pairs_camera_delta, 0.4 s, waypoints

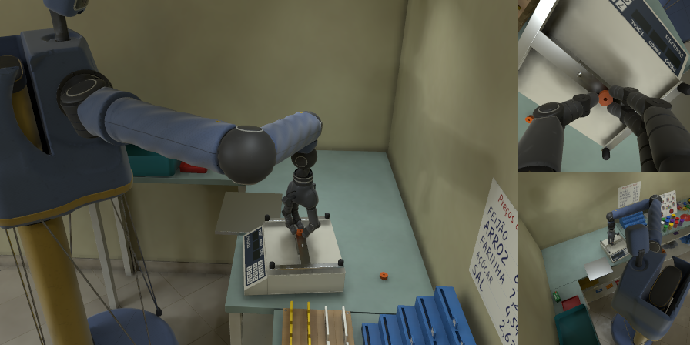R 136 181 1550, 1 87 50, -65 -37 67, 14, tips 0 -19 176, 15 17 177, -15 17 177. Base. Camera 1048, -1 -87 -49

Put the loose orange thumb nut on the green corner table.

position x=+0 y=-1 z=+1 rotation rx=-0.8 ry=-38.6 rz=-21.8 grip=-14 thumb thumb_x=+0 thumb_y=+11 thumb_z=-5 index index_x=+0 index_y=-7 index_z=-2 middle middle_x=+0 middle_y=-5 middle_z=-2 | base forward=+0 left=+0 turn_left=+0.0
